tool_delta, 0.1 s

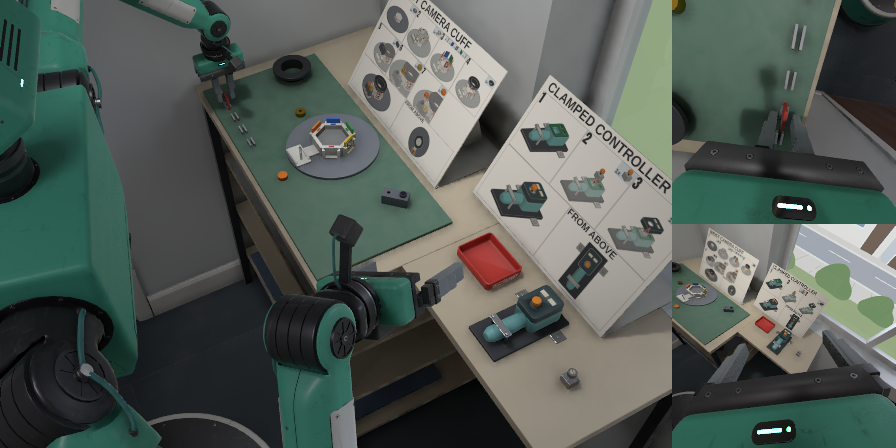R 60 709 525, 54 48 69, 83 -42 -36, 110. L -321 1118 1386, 0 100 -1, -90 -1 -44, 21. Base. Camera 2023, -3 76 65, 100 4 0

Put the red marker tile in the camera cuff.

R500500500500500500500 L500500499500500500479 B500500500
